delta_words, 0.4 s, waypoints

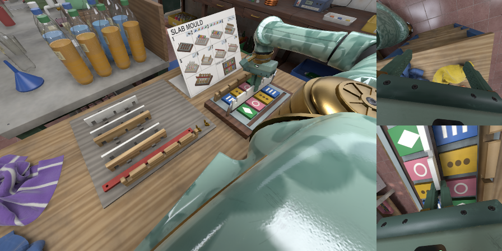R 290 402 496, 12 98 -14, -64 18 75, 8. L -474 297 -424, -1 100 1, -98 -1 -22, 110. Base. Head -48 54. Camera 1310, 0 81 59, 100 0 0

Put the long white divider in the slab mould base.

R left 1 down 15 away 1 ccw 1 tipleft 1 close 8 L right 0
